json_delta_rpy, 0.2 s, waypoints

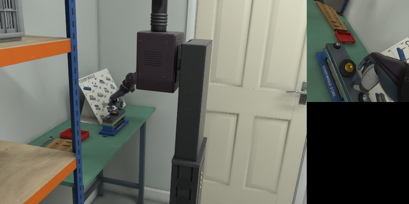R 395 -394 113, -1 0 -100, 89 46 0, 8, tips 14 25 91, 15 54 92, 5 37 62, -8 34 55, -18 32 50. Base. Camera -247 1107 663, 25 -92 -30, -96 -28 4

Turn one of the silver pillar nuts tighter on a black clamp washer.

{"arm": {"position": {"x": -0.1, "y": 17.9, "z": 0.6}, "rotation": {"roll": 0.1, "pitch": 0.0, "yaw": 8.5}, "thumb": {"thumb_x": -0.1, "thumb_y": 0.0, "thumb_z": -0.7}, "index": {"index_x": 0.0, "index_y": -0.3, "index_z": 0.0}, "middle": {"middle_x": 0.0, "middle_y": -0.1, "middle_z": -0.1}, "ring": {"ring_x": 0.0, "ring_y": 0.0, "ring_z": 0.1}, "little": {"little_x": 0.1, "little_y": 0.0, "little_z": 0.1}}, "base": {"forward": 0.0, "left": -0.1, "turn_left": 0.0}}
